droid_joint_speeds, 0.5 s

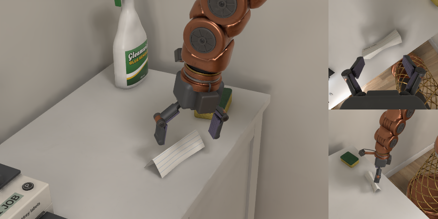R joints -47 12 15 22 -32 14 47, 533 336 858, 16 13 -98, 5 -99 -12, 95. Torso joints 550. Camera -253 618 1397, 83 -25 -50, -30 -95 -2

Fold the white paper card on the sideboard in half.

[-0.31, 0.09, 0.15, -0.19, 0.10, 0.24, -1.25, 0.00, 0.000]
